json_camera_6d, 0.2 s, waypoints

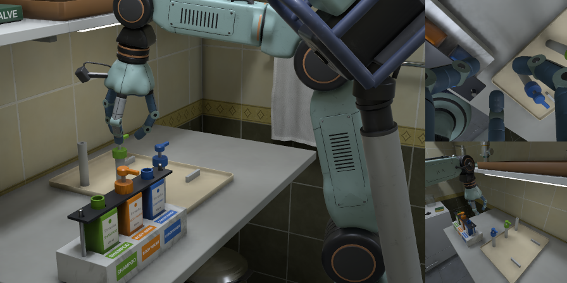R -174 -18 1191, -16 91 39, 22 -36 91, 40, tips 0 -28 146, 25 14 147, -24 15 146. Base. Camera 1428, 0 -95 -32
{"arm": {"position": [-0.174, -0.018, 1.191], "rotation": [-0.963, -0.229, 0.141, 0.217, -0.357, 0.908], "gripper": 0.040, "thumb": [0.000, -0.028, 0.146], "index": [0.025, 0.014, 0.147], "middle": [-0.024, 0.015, 0.146]}, "base": [0.000, 0.000, 0.000]}

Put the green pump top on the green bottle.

{"arm": {"position": [-0.179, -0.033, 1.239], "rotation": [-0.956, -0.282, 0.085, 0.195, -0.390, 0.900], "gripper": 0.041, "thumb": [0.000, -0.028, 0.146], "index": [0.025, 0.014, 0.146], "middle": [-0.024, 0.014, 0.146]}, "base": [0.000, 0.000, 0.000]}
